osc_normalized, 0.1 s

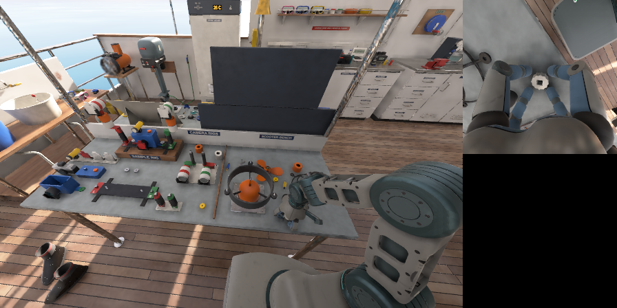R 365 -38 21, 10 -7 -99, -16 98 -9, 47, tips 0 -34 158, 33 0 157, 0 33 157, -33 0 157. Base. Head 9 45. Camera 21 176 736, 70 11 -71, 16 -99 0

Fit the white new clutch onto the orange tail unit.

[0.000, 0.000, 0.000, 0.000, 0.000, 0.000, 0.44, 0.000, 0.022, 0.000, -0.020, 0.000, 0.000, 0.000, -0.020, -0.002, 0.017, 0.000, 0.000, 0.000, 0.000, 0.000, 0.000, 0.000]
